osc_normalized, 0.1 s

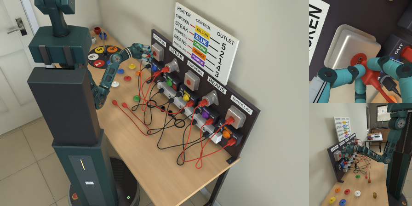R 479 -336 321, 49 -72 -49, -24 42 -87, 12, tips 0 -1 149, 18 10 151, -18 11 151. Base. Camera -856 -376 1308, 68 0 -73, 2 -100 1

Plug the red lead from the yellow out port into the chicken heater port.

[0.014, -0.020, 0.000, 0.000, 0.000, 0.000, 1.00, 0.000, 0.002, -0.007, 0.000, 0.006, -0.004, 0.000, 0.000, 0.000, 0.000, 0.000, 0.000]
